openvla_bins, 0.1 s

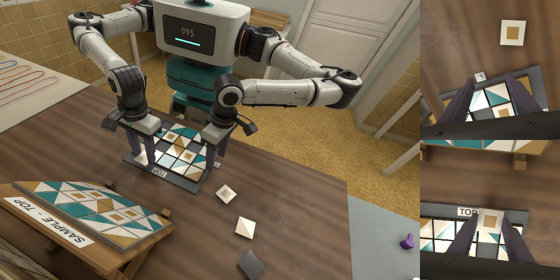R -208 50 617, -9 71 70, -88 -39 28, 47. L 19 65 638, -9 69 71, -56 56 -61, 62. Base. Camera 555, 9 -70 -71

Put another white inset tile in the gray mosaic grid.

136 118 140 128 126 125 74 133 141 117 126 135 135 123 128 128 128
